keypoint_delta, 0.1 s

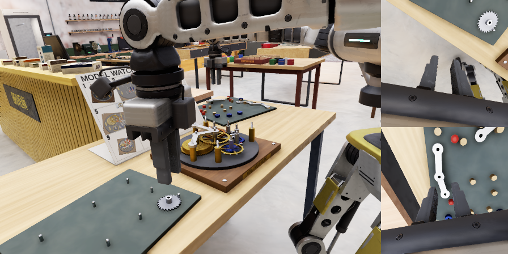R 111 242 1242, 0 100 -1, 71 -1 -71, 24. L -47 196 334, 0 100 0, 39 0 92, 22. Base. Camera 363, -3 36 93, 100 7 0

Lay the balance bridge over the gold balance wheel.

R504534520502499504496500499 L500500500500500500500500500 B500500500
